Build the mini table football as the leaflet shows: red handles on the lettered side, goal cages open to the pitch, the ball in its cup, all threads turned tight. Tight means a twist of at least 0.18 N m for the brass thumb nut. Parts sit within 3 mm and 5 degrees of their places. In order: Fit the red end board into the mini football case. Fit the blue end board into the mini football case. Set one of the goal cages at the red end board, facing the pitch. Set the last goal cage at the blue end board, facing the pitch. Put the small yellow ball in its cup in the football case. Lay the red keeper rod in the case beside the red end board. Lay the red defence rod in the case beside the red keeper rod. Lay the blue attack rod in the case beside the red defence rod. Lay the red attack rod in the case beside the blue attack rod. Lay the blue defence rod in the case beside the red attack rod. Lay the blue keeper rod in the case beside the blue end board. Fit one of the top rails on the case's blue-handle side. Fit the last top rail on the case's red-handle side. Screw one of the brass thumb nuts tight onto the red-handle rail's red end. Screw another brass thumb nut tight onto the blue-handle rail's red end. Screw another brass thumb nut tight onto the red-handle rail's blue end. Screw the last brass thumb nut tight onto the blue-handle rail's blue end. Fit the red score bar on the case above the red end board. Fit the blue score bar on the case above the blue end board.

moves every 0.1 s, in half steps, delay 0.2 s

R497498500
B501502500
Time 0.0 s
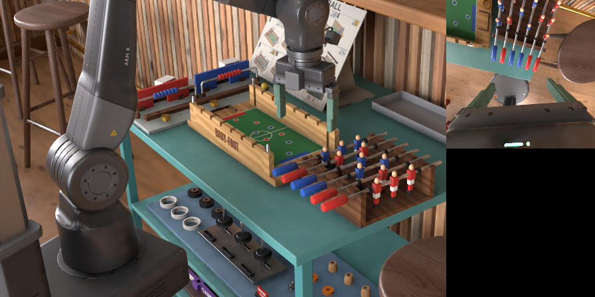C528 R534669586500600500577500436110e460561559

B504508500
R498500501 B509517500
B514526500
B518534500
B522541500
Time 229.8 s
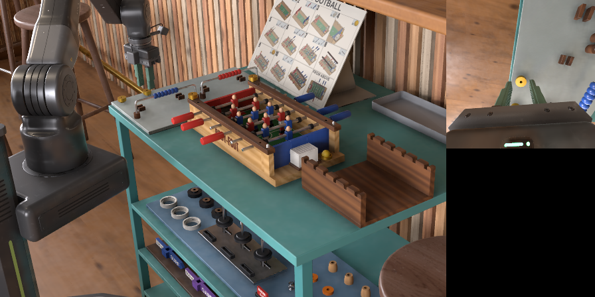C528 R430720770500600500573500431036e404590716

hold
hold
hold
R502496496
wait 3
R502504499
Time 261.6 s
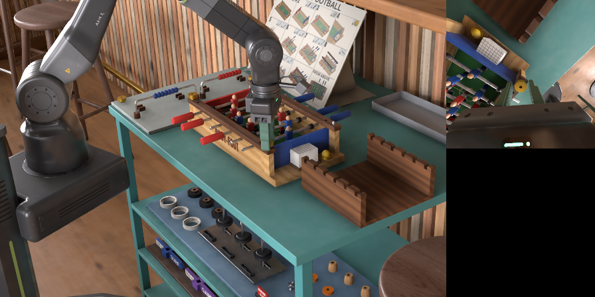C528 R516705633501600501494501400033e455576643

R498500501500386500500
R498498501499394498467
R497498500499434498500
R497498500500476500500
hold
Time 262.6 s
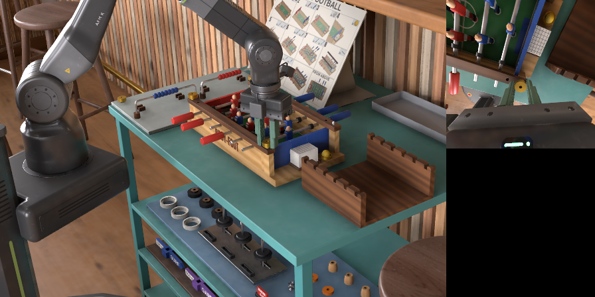C528 R516705633500600500581500442024e455577644

R497498500500600500500
R497498500500604500500
R497498500500604500500
R498498501500598500500
R498498501500562500500
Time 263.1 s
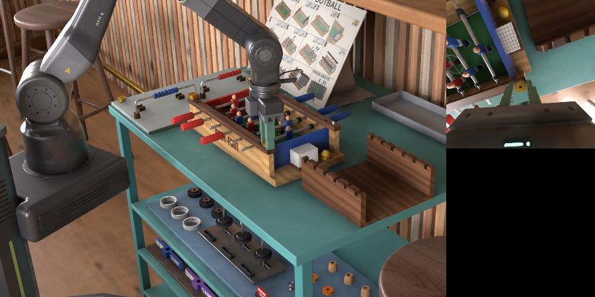C528 R516705633500600500517500402024e455577644

hold
hold
R498498501500500500500
R498498501500508500500
R498498501500542500500
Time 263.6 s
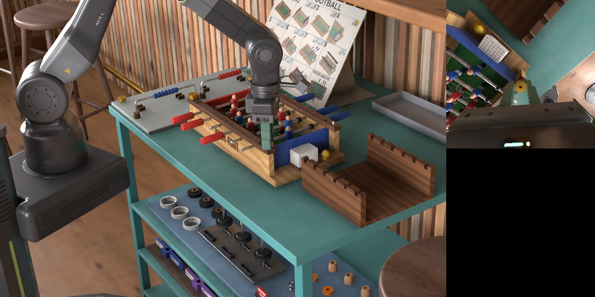C528 R516705633500600500481500402024e455577644

R498498501500578500500
R498498501500596500500
R498498501500600500500
R498498501502602499500
R498498501502602499500
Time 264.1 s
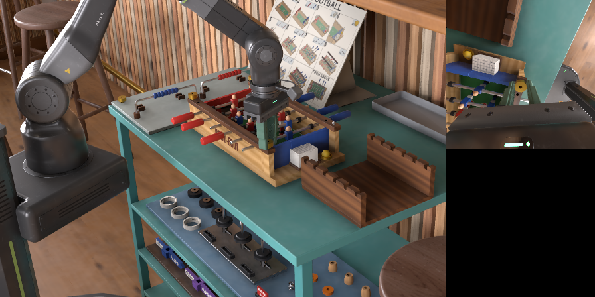C528 R516705633500600500424500435024e455577644

R498498501500600500500
R498498501500600500500
R498498501500602500500
R498498501500476500500
hold
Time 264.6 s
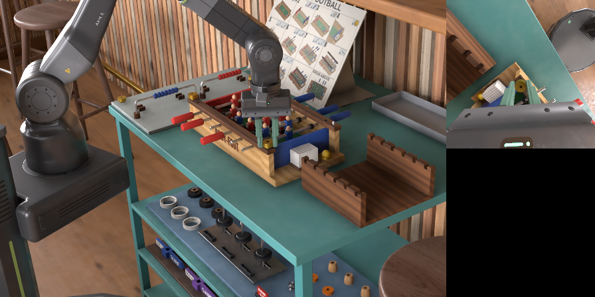C528 R516705633500600500401500512023e455577644

hold
hold
hold
R499498498500538500500
R499498498500576500500
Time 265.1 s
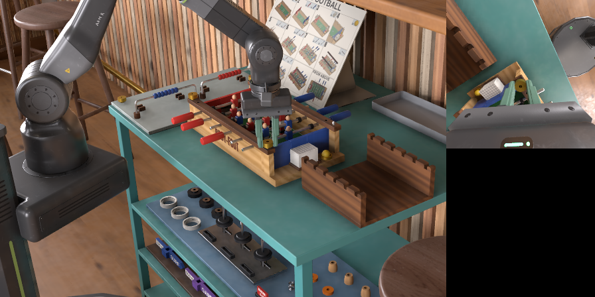C528 R516705633500600500400500493023e455577644

R497498500500596500500
R498498501499592498512
R498498501499558498500
R497498500500522500500
R497498500
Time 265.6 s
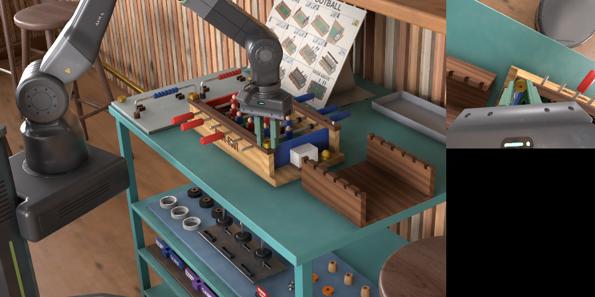C528 R516705633500600500416500555025e455577644

hold
R498488501
R497476500
R497474500
R495480503
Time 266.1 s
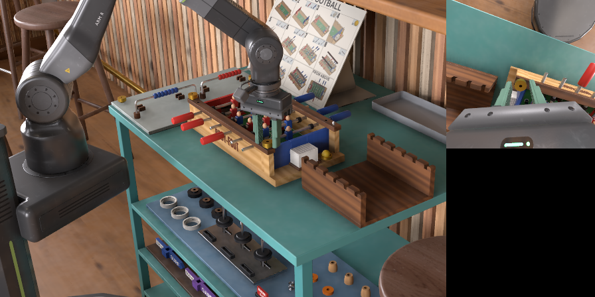C528 R516702633500600500419500558036e454576644

R487488516500492500500
R471494532500484500500
R451498556500472500500
R435500577500460500500
R424500590500454500500
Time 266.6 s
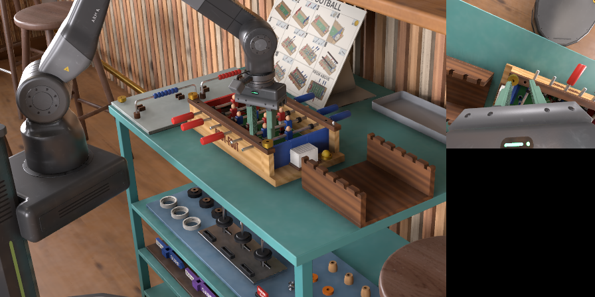C528 R512700638500600500414500551036e450573645

R422500594500452500500
R422498594502450499500
R422498594502450499500
R420498595501452502500
R420500595501452502500
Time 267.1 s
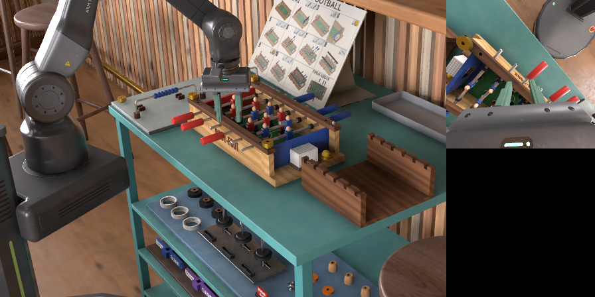C528 R492700662500600500400501510036e438568656

R422500594500450500500
R422500594500450500500
R420498595501452502500
R420498595501452502500
R423498595501452502500
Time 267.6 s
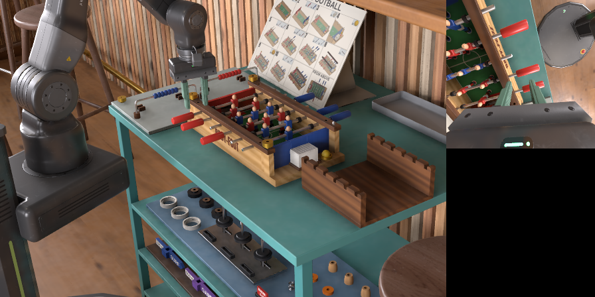C528 R471700688501600499406500465036e425565666

R423500595501450502500
R423500595503450500500
R423500595503452500500
R423498595501452502500
R421500597501450502500
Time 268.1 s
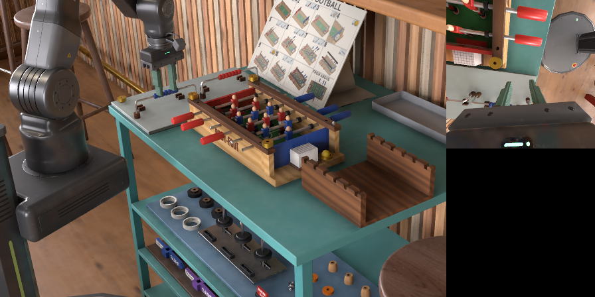C528 R450700713501600500431500427036e413565676

R421500597501450502500
R423502595501452502500
R423512595500452500500
R424526594500452500500
R428546589501454502500
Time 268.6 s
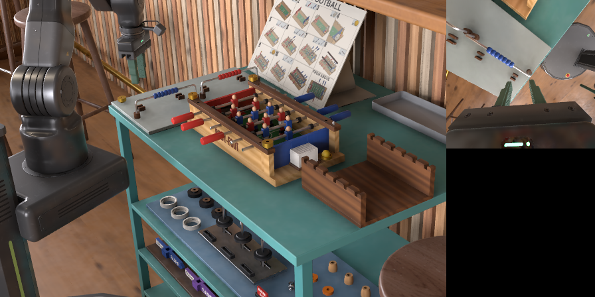C528 R429700738500600500471500404036e403568687

R436562579501460502500
R454568556501470502500
R474564533501482502500
R490544514
R497526502
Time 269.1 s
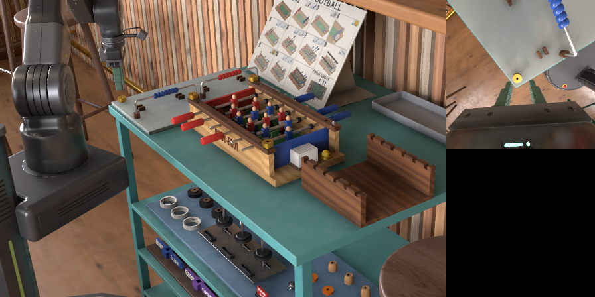C528 R412715758500600499506499400036e394580706

R500510497
hold
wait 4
R502498496
hold
hold
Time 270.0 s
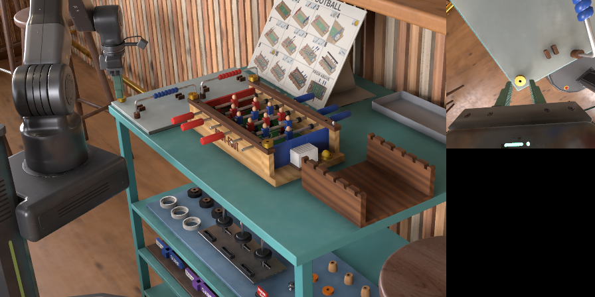C528 R412720759500600500507500400036e394584711

hold
R504508499502500499500
R506518501
R504522499
R502516499
R500510497
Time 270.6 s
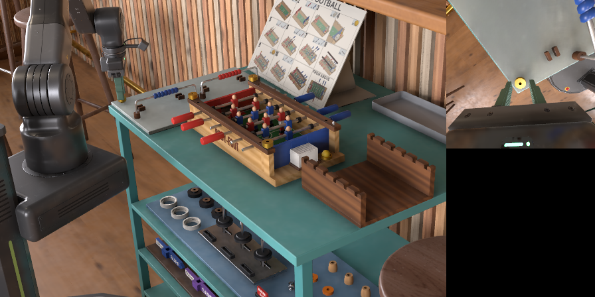C528 R412722759500600500507500400036e394586713

R500504497500500500464
hold
hold
hold
hold
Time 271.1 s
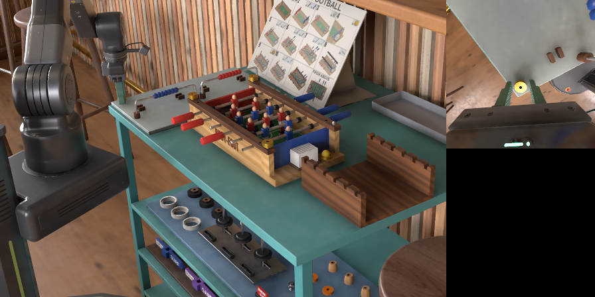C528 R413725760500600500507500400036e394588715

hold
R499496498
R500488497
R505474494502498499500
R520452483500494500500
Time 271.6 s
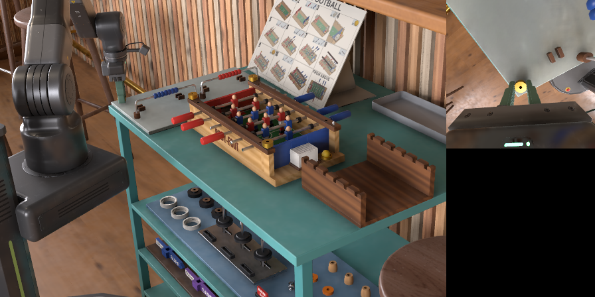C528 R412725760500600500507500400023e394587714

R538430471500488500500
R563416454500482500500
R581414441500476500500
R592426433500472500500
R596444431500472500500
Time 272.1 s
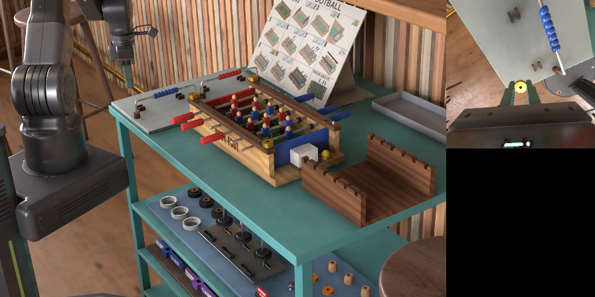C528 R423709752500600501518501402023e398578703

R596466431499472498500
R596486431499472498500
R596498431497472500500
R596500431499472498500
R596498431499472498500
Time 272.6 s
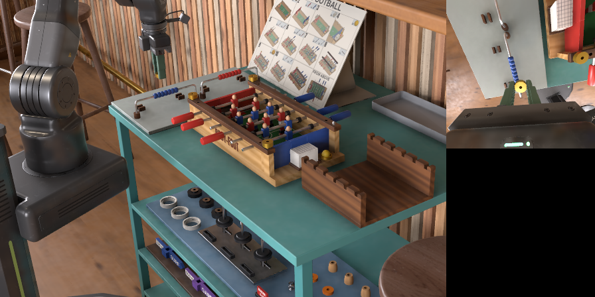C528 R448698734500600501543501410023e410569687

R596498431500472500500
R597500432500470500500
R597500432499470498500
R596500431499472498500
R596500431499472498500
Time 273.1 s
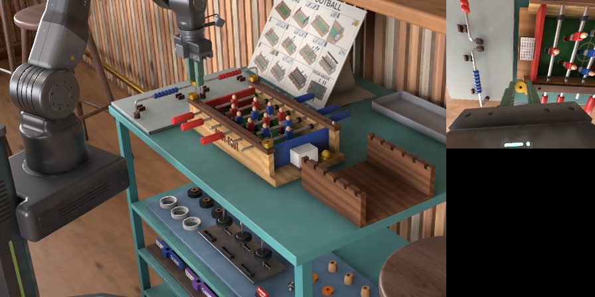C528 R474698716500600501566501425023e424570681

R594500432499472498500
R595498434499472498500
R594498432499472498500
R594498432499472498500
R594500432500472500500
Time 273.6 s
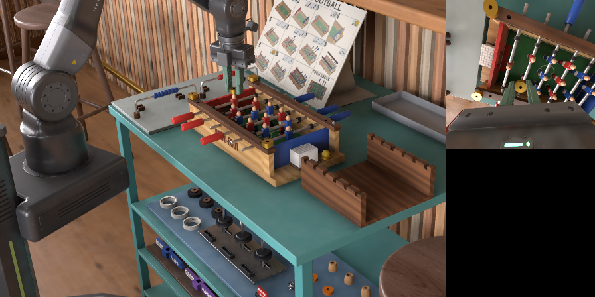C528 R501698698500600500583500444023e438573674

R595500434500472500500
R594498432499472498500
R592498433499472498500
R592498433500472497500
R592498433500472497500
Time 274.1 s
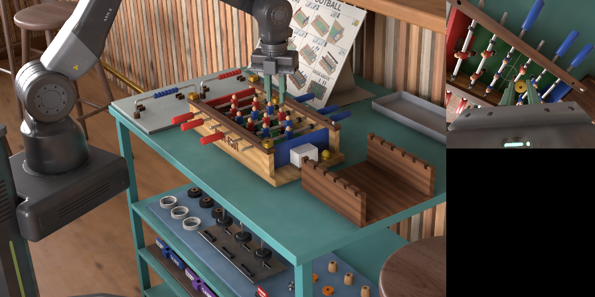C528 R526698680500600500595500468023e454581667

R592498433500472500500
R589498438500472500500
R573498447499478498500
R555498459499484498500
R530500477499490498500
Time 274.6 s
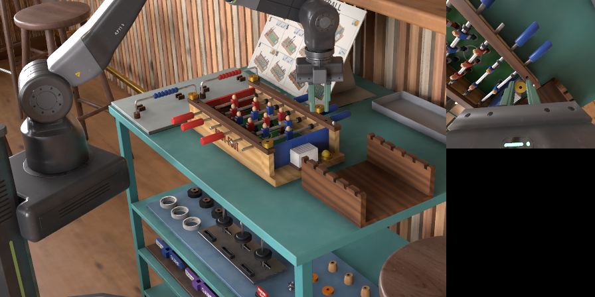C528 R553699661500600500600500495023e472595658

R512504489
R500510497
R498512501
R498508501
hold
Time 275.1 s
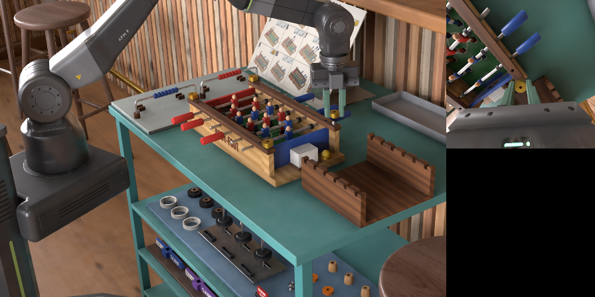C528 R558700658500600500600500499023e475598656

hold
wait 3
R494498502500498500500
hold
hold
hold
